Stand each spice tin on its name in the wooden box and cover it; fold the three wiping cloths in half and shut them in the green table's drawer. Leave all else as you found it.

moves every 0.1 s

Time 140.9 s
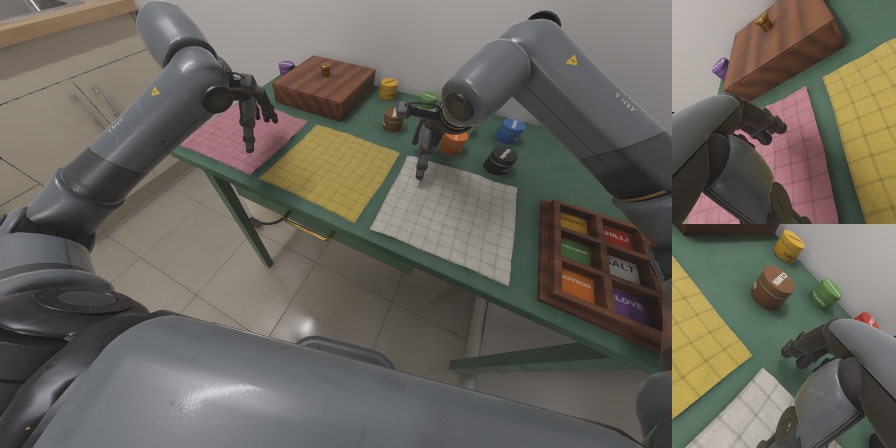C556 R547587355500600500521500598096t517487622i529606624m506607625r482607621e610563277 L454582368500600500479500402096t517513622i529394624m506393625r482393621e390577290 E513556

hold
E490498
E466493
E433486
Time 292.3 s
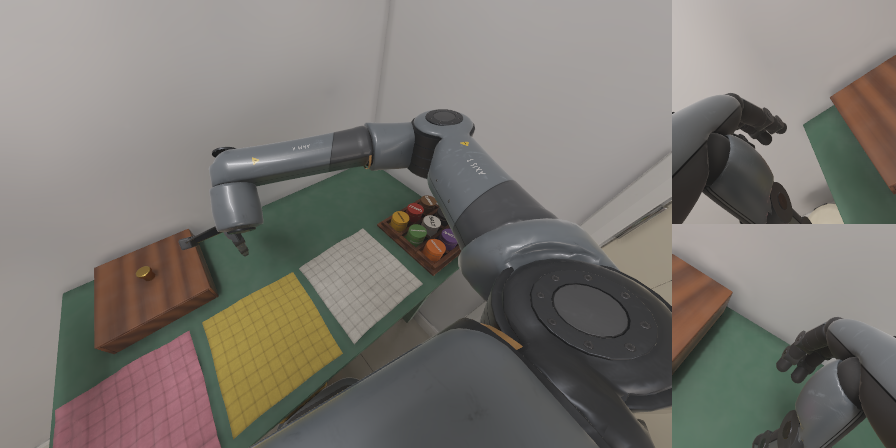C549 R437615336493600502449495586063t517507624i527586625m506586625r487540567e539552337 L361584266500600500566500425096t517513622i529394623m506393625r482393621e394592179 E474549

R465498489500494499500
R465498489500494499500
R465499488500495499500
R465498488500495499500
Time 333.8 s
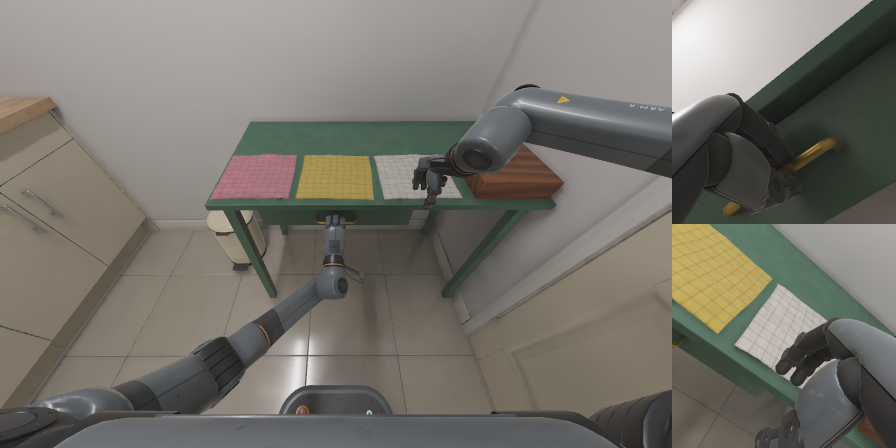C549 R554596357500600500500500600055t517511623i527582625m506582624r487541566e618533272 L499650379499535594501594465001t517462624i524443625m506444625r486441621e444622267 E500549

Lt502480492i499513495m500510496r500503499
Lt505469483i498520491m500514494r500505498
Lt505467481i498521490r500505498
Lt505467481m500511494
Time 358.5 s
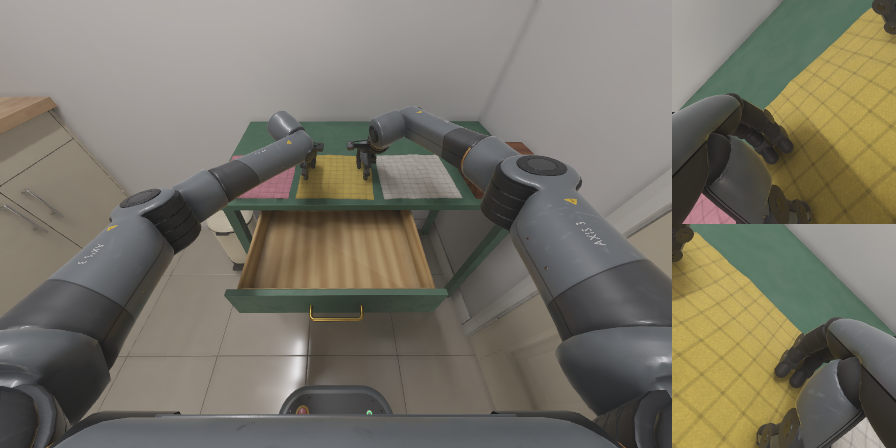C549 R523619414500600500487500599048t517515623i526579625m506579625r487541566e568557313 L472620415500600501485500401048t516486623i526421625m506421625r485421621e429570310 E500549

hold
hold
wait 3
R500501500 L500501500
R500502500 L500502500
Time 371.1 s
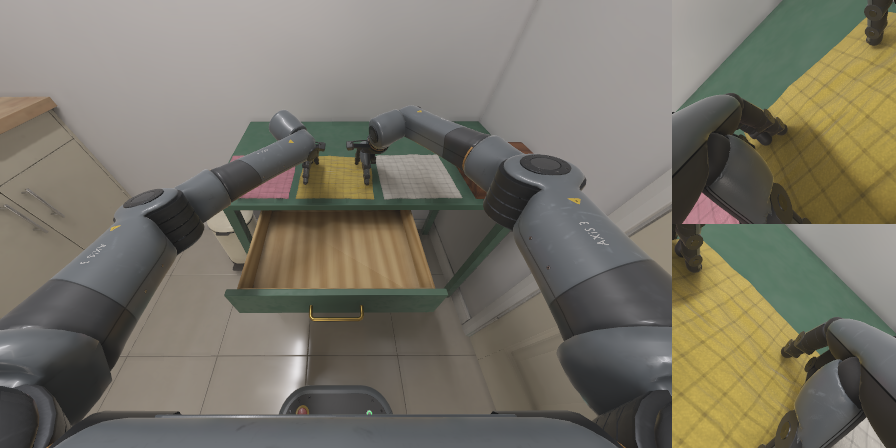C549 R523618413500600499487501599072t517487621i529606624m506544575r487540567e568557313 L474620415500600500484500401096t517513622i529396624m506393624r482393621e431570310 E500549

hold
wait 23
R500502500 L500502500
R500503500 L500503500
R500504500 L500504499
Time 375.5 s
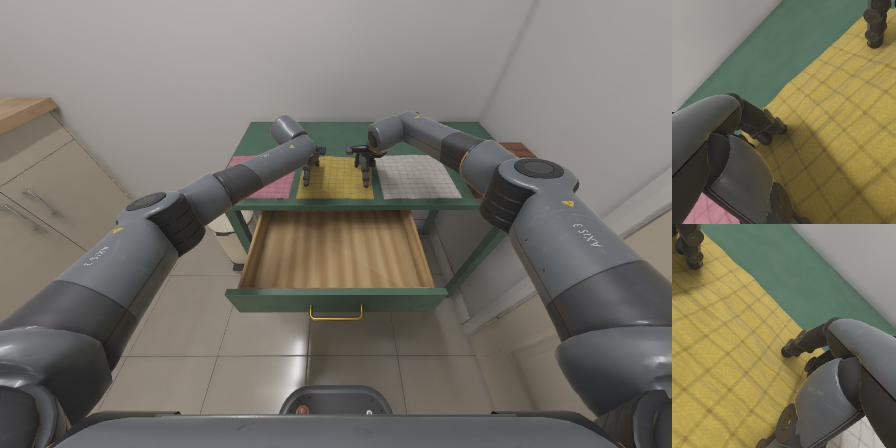C549 R523621414500600500488500599071t517487622i529606623m506544575r487540567e568559314 L474622416500600502484502401096t517513622i529396624m506393625r482393621e431572310 E500549

Ri500497500
Ri500496501
Rt499500500i499494502
Ri499493503
Ri499490503
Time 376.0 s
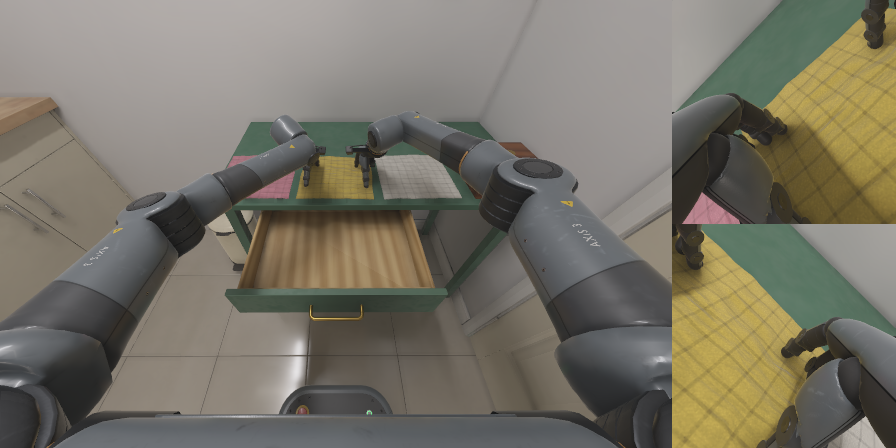C549 R522621414500600500488500599071t517487622i529605624m506544575r487540567e567559314 L474622416500600502484502401096t517513622i529396624m506393625r482393621e431572310 E500549

Ri499489503
Ri499489503
Ri499489502 Lm500498500
Rt501501500i499488502
Ri499488502 L500506500500500500500
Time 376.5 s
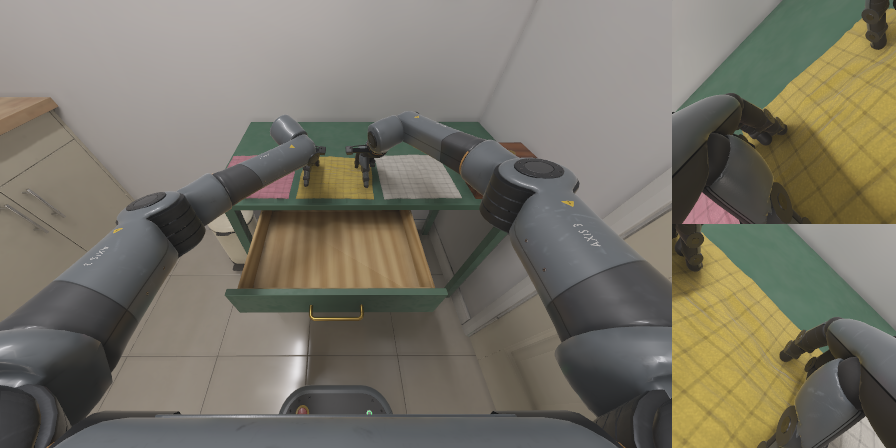C549 R522621414500600501488499599069t516486621i528600625m506544575r487540567e568559314 L474622416500600502485502401096t517513622i529396624m506393625r482393621e431572310 E500549

R501507499i499489502
hold
Lt501499500m500500499
R501506499
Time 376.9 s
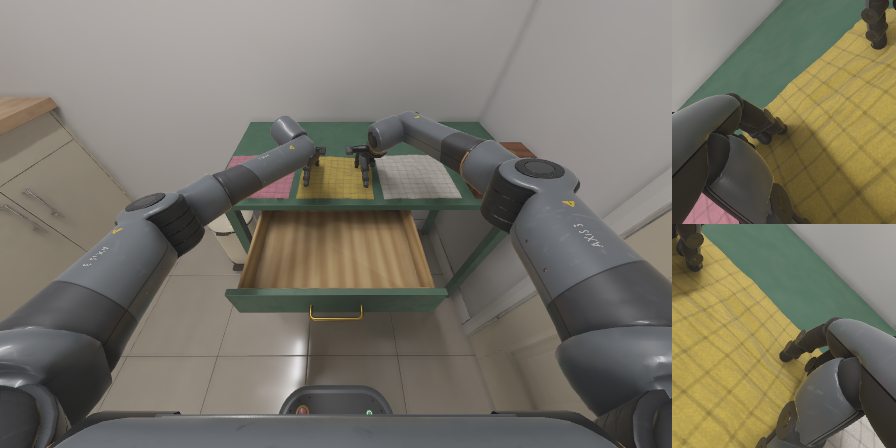C549 R522621414500600501488499599069t517487621i528600625m506544575r487540567e568559314 L474622415500600502485502401096t517514622i529396624m506392624r482393621e430572310 E500549

Rt501501500 Lm500501500
hold
Rt501502500
Rt501500500 Lt501498501
Rt500498499 Lm500502501
Rt500498500
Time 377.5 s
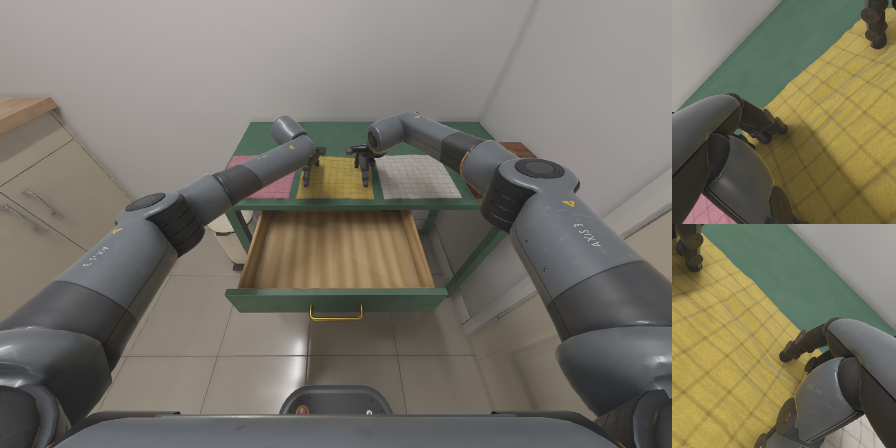C549 R522621414500600501488499599068t517487621i528600625m506544575r487540567e568559314 L474622415500600502484502401096t517514621i529396624m506392624r482393621e430572310 E500549

L500505500
Rt499508502i499493502 Lt500488503i500504501m500505501r500504500
Rt500514503i500497501 Lt500483502i499509500m500511500r501509500
Rt500516502i500498500 Lt500481502i499511500m500513500r501511500
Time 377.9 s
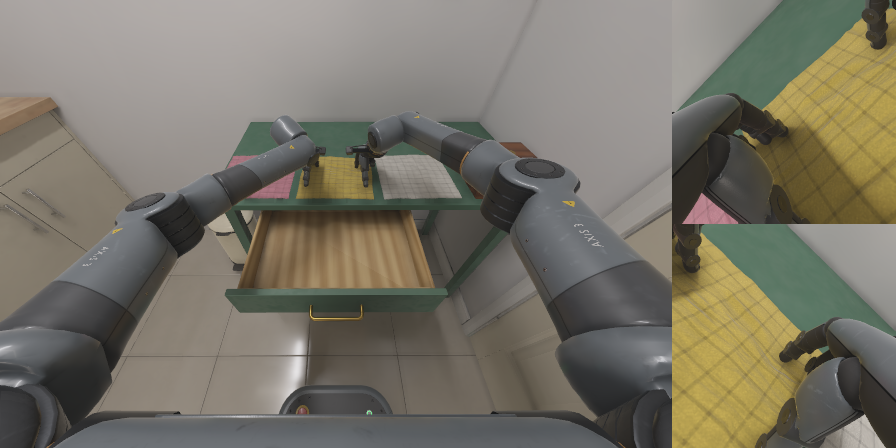C549 R522621414500600501488499599065t517491622i528600625m506544575r487540567e568559314 L474622415500600502484502401096t516509623i528399625m506394624r482397621e430572310 E500549

Ri500499500 Li499510499m500512500r501511500
Rt500507501i500497501 Lt500500501i499510500m500513501r501511500
Rt500517503i498477502m500500498r500500498 L499507502i499506500m500512500r500504500
Rt502535501i497459499m500500497r500500497 Lt501486501i500505500m500503500r500504500
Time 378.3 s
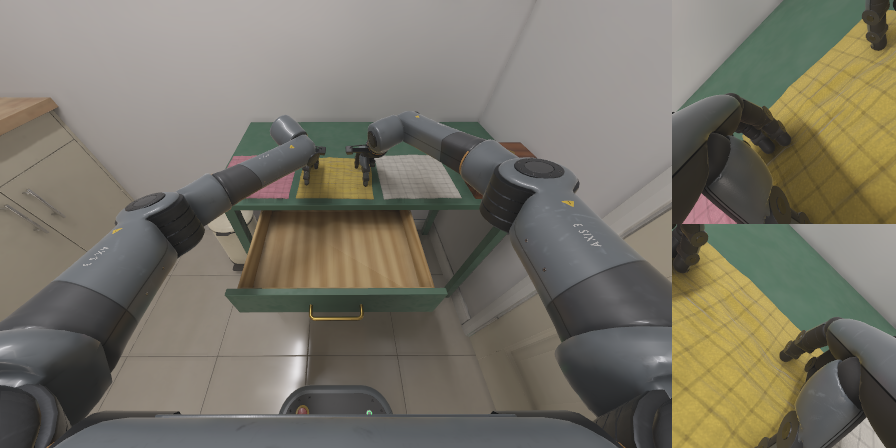C549 R522621414500600500488500599058t516497624i528600625m506544574r487540566e568558314 L474622416500600502484502401076t516503624i527412625m506408625r484410621e430572310 E500549

Rt503546497i496450494 L499507501t502468499i499512500m500503500
Rt503541495i497460492m500500497r500500497 Lt503452493i498520498m500506499
R501509502t504539486i498472487m500500497r500500497 Lt504452490i498521497m500510499r500503500
R501508505t504535485i498479490m500500497 Lt504461487i498520495m500515498r501507500
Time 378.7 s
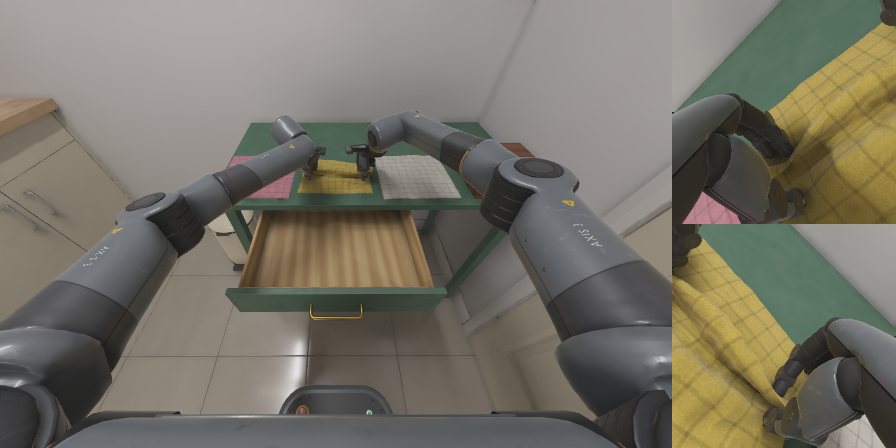C549 R522621414500600499488501599000t518535623i524549618m506544570r487540562e567558315 L474622416500600501484501401025t518465621i526431623m506415624r484412621e430572311 E500549

Rt502518492i500492498m500500497r500500497 Lt502484494i499515497m500516499r501512500
Rt501509498i500499503m500500497 Lt499501502i499507500r501516500
Rt501503499i500505503m500500497r500500497 Lt499510505i500503500m500508500r501515500
Rt501502500i500506503m500500497r500501497 L499506499t498512505i500501500m500504500r501513500
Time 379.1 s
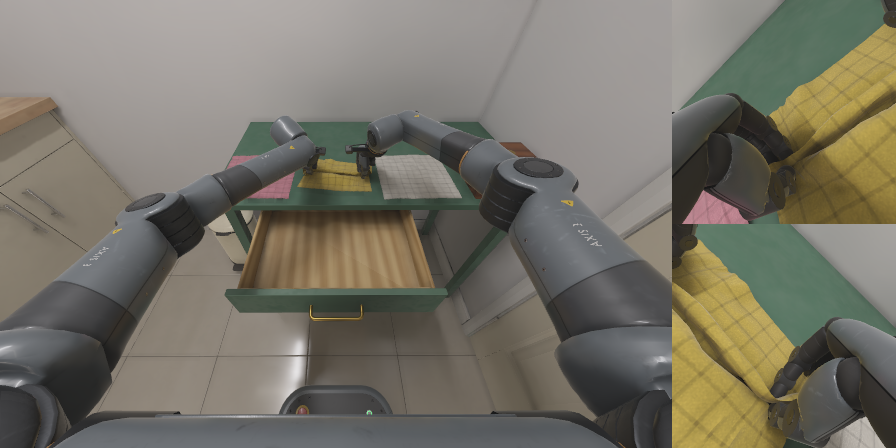C549 R522621414500600499488501599000t516536622i524550620m506544567r487540559e567558314 L474622416500600503484503401005t519456618i525438623m506430623r485428621e430572310 E500549

Rt501500501i501505503 Lt499511504i500501501m500501501r501509500
Rt500499501i500504502m500501499r500502499 Lt499508503i500500501
R501505501t500498501i500503502m500501501r500501502 Lt500506502m500500501
Rm500500503r500500503 Lm500500501
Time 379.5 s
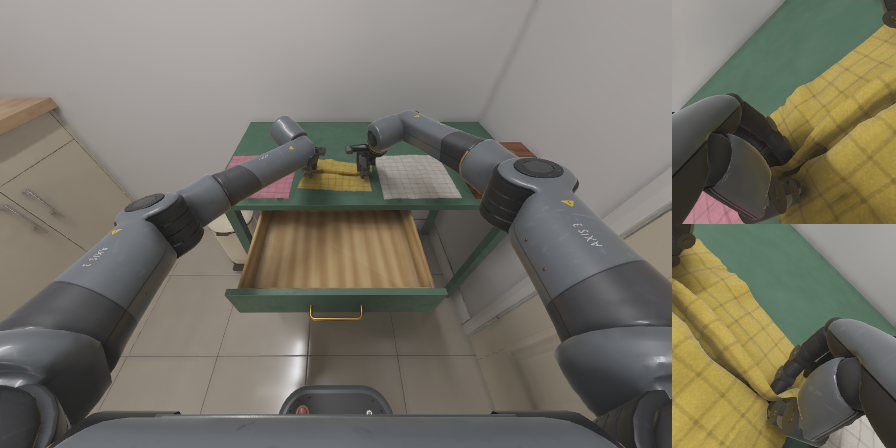C549 R522621414500600499488501599000t517536622i524555623m506544565r487542558e567558314 L474622416501600503484503401015t518465622i525437624m506430624r486437621e430572310 E500549

Rt500497501m500500504r500499504 Lt499505502r500501500
Ri500503501m500499504r500499503 Li500499501
Rt500501500i500499500m500500504r500499503 Lt500502501i500501500m500501500
R501505501t501509498i500492497m500500501r500500501 Lt500493498i500506499m500504499r500501500
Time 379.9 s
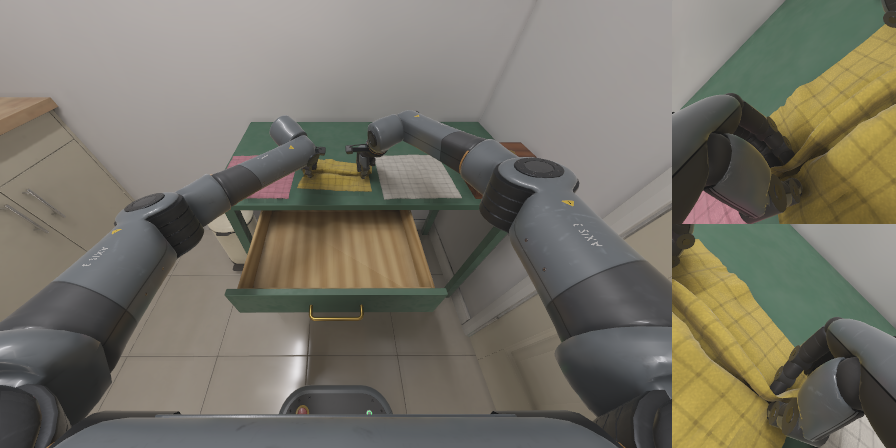C549 R522621414500600499488501599000t517536622i524554623m506544570r487541562e567558314 L474622416500600503484503401015t518465622i525437624m506430624r486438621e430572310 E500549

Rt502517494i499484493m500500498r500500499 L499507500t501484494i499511496m500507498
Rt502521492i498480490r500500497 L499506500t502481493i499513496m500508498
R501504501t502521491m500500497r500500497 Li499513496r500502500
Rm500500497r500500497 Lm500504499
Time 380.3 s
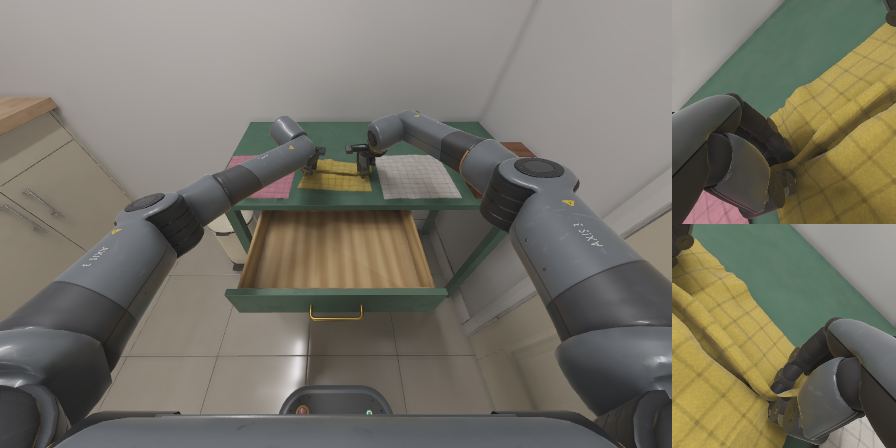C549 R522621414500600499488501599000t517538622i524551623m506544568r487541560e568558314 L474622416501600503484503401001t518456619i525440623m506437623r486439621e430572310 E500549

Rt503521491m500500497 Lt502489495i499513496r500503500
Rm500500497r500501498 Lt502488495m500504499
Ri498481490m500501498 Li499513496
Lt502487494i499514495r500502500
R501505501m500501499r500501499 Lt502486494m500504499
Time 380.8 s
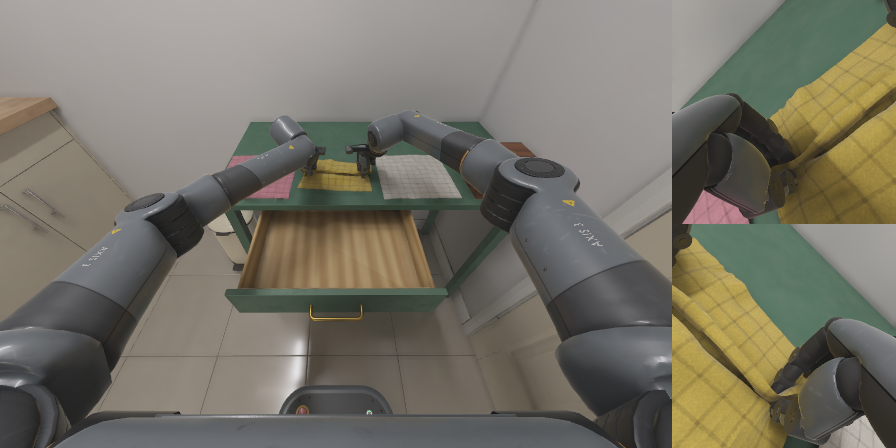C549 R522621414500600500488500599000t515539622i524551623m506545564r487542557e568558314 L474622416501600503484503401000t518457620i525441624m506439623r486442621e430572310 E500549

Rt504521492 L499505500i499514495
hold
Li499515495r500501500
Lt502485494m500504499
Ri498480490
Rt504521491 Lm500504499r500501500
R501504501 L500505500t502484493i499516494
R501503500t505522491 L500503500m500505498r500501500
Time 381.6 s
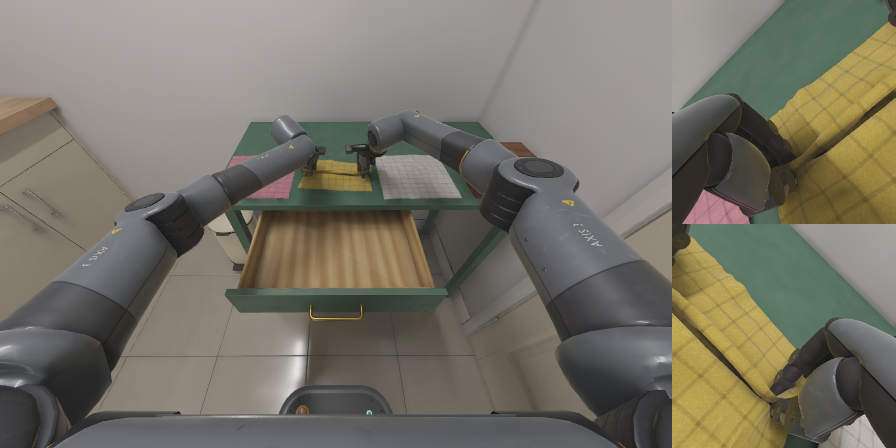C549 R522621414500600500488500599000t515539622i524550623m506545563r486543557e567558314 L474622416501600502484502401000t518457621i525441625m506440623r487444621e430572310 E500549

R501500500 L500500500
R501496500i498480489 L499496499
R500491500t505522491 L499492499r500501500
R500487500 L500487500t502483493
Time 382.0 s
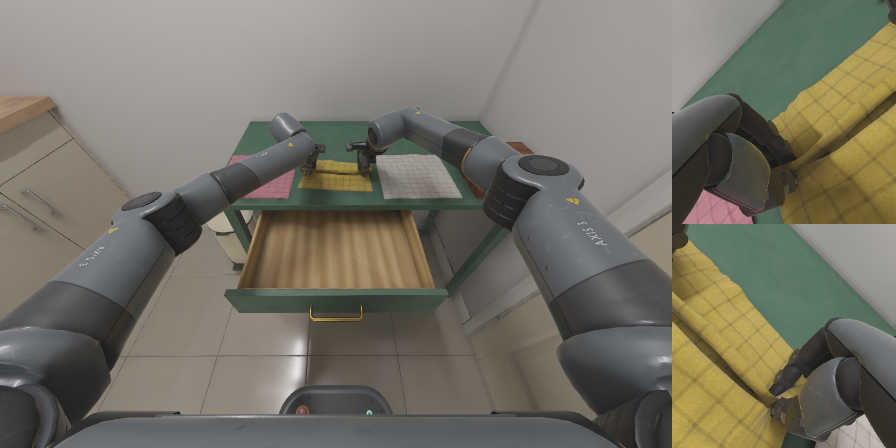C549 R522619413500600499488501599000t515540622i524550623m506545563r486543557e568557313 L474620415500600501484502401000t518457621i525441625m506440623r487445621e429571309 E500549

R500485500 L500485500
R501485500 L500485500i499516494
R500486500 L500486500t502483492m500505498
R500486500 L500486500i499517493r500501500
